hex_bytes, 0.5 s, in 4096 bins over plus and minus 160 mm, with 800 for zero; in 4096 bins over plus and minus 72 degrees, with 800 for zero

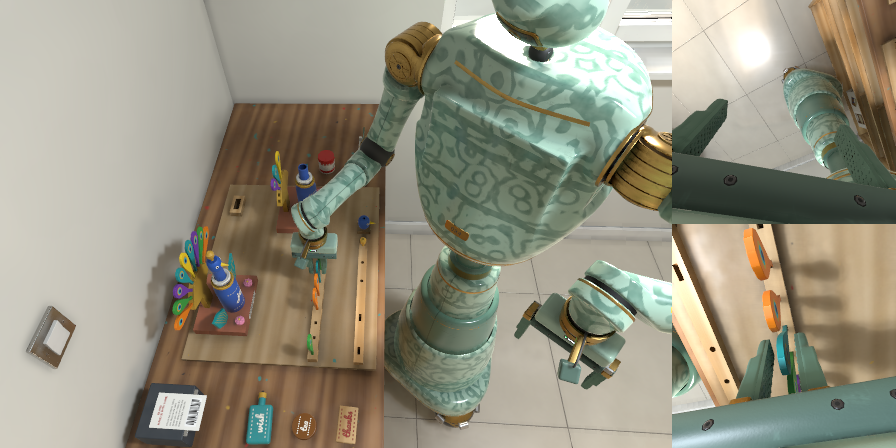R -100 1019 617, 0 100 -8, -100 0 7, 23. L 321 740 270, 0 100 0, -70 0 71, 110. Base. Camera 1126, -4 80 60, 100 5 0

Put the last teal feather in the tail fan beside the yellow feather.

7F1804934800800800CB3800800800800800800000800800800
